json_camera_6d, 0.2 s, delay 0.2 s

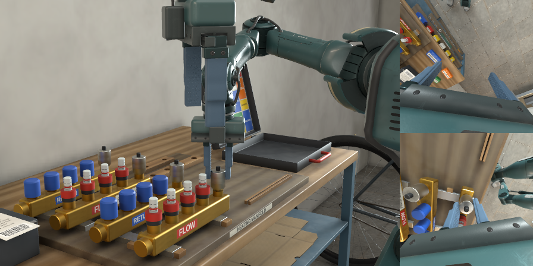R 39 86 1176, 0 97 24, 100 2 -10, 31. L 4 -33 636, 0 97 24, 20 23 -95, 110. Base. Camera 480, 0 -97 -24
{"right": {"position": [0.039, 0.086, 1.176], "rotation": [0.099, -0.239, 0.966, 0.995, 0.020, -0.097], "gripper": 0.031}, "left": {"position": [0.004, -0.033, 0.636], "rotation": [0.979, -0.049, 0.199, 0.205, 0.231, -0.951], "gripper": 0.110}, "base": [0.000, 0.000, 0.000]}

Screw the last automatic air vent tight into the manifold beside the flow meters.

{"right": {"position": [0.039, 0.087, 1.176], "rotation": [0.088, -0.238, 0.967, 0.996, 0.017, -0.086], "gripper": 0.041}, "left": {"position": [0.003, -0.032, 0.636], "rotation": [0.979, -0.050, 0.199, 0.205, 0.231, -0.951], "gripper": 0.110}, "base": [0.000, 0.000, 0.000]}
